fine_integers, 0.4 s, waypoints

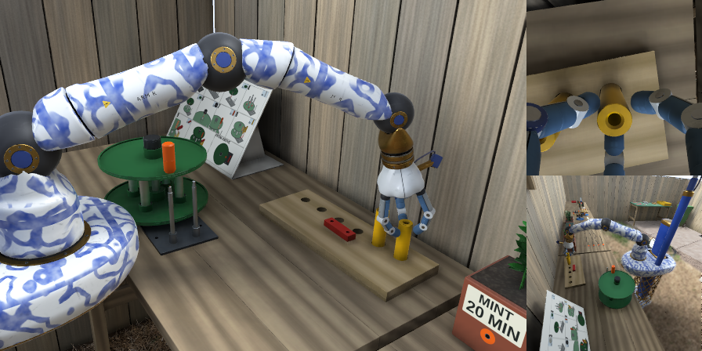R 706 -237 101, 23 -9 -97, -61 -79 -7, 30, tips 0 -23 147, 21 12 146, -19 11 147. Base. Camera -22 -800 613, 50 75 -42, 84 -55 2
70591,-23739,10095,29420,-10116,3866,3034,0,-2253,14656,2139,1244,14623,-1928,1109,14692,0,0,0

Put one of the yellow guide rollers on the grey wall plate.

70614,-23733,10130,29421,-10119,3877,1023,0,-1758,14657,1702,999,14673,-1434,813,14642,3,-21,-2
